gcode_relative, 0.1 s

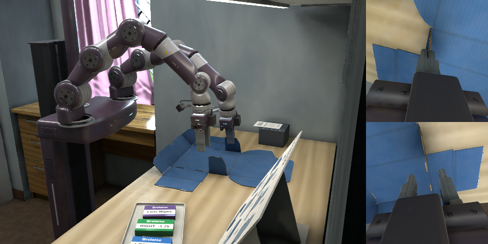R 526 -120 108, 5 1 -100, -9 -100 -2, 44. L 588 91 57, 8 24 -97, -7 -97 -25, 2. Base. Camera 797 -1186 535, -29 91 -30, 95 30 -2

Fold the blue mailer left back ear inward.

T1 G91 G1 X-0.4 Y-0.1 Z1.5 A-0.1 B0.3 C0.0 S43.7
T2 G91 G1 X-3.1 Y0.4 Z1.0 A-0.3 B-3.2 C0.0 S0.4
